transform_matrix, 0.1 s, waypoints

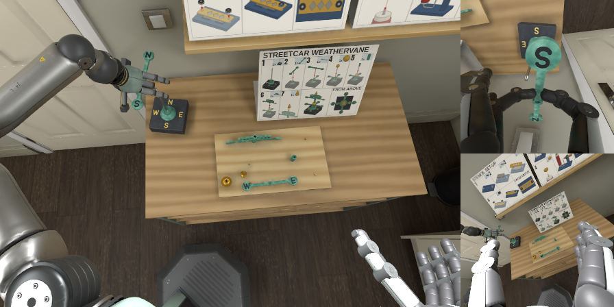R 491 -131 1513, 64 60 -48, 49 -80 -35, 126, tips 0 -75 145, 23 74 147, 0 74 147, -23 74 147. L 499 600 1149, 31 12 -94, -55 83 -8, 5, tips 0 14 129, 23 -80 145, 0 -9 131, -23 -79 145. Base. Camera 335 71 1960, 21 19 -96, 66 -75 -1
right matrix: 0.591 0.489 0.641 0.491 0.007 -0.798 0.603 -0.131 0.806 -0.352 -0.475 1.513; gripper: 0.126; thumb: 0.000 -0.075 0.145; index: 0.023 0.074 0.147; middle: 0.000 0.074 0.147; ring: -0.023 0.074 0.147
left matrix: -0.773 -0.553 0.310 0.499 -0.546 0.829 0.117 0.600 -0.322 -0.078 -0.944 1.149; gripper: 0.005; thumb: 0.000 0.014 0.129; index: 0.023 -0.080 0.145; middle: 0.000 -0.009 0.131; ring: -0.023 -0.079 0.145
base: 0.000 0.000 0.000

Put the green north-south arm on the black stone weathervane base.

right matrix: 0.591 0.489 0.642 0.491 0.006 -0.798 0.603 -0.131 0.807 -0.352 -0.474 1.513
left matrix: -0.775 -0.551 0.309 0.508 -0.544 0.831 0.117 0.577 -0.321 -0.078 -0.944 1.133; gripper: 0.000; thumb: 0.000 -0.004 0.115; index: 0.023 -0.080 0.144; middle: 0.000 0.018 0.108; ring: -0.023 -0.077 0.145
base: 0.000 0.001 -0.001
